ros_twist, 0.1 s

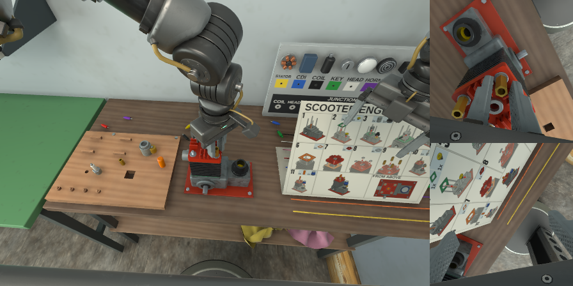R 428 -341 266, 0 0 -100, -76 -65 0, 110. L 428 14 189, 0 0 -100, -68 73 0, 21. Base. Camera 125 3 607, 61 3 -79, 5 -100 0

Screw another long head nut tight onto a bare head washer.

right_twist: {linear: {x: 0.000, y: 0.000, z: 0.000}, angular: {x: 0.00, y: 0.00, z: 0.00}}
right_gripper: {position: 0.110}
left_twist: {linear: {x: -0.006, y: 0.000, z: -0.001}, angular: {x: 0.00, y: 0.01, z: 2.09}}
left_gripper: {position: 0.021}
cmd_vel: {linear: {x: 0.000, y: 0.000}, angular: {z: 0.00}}
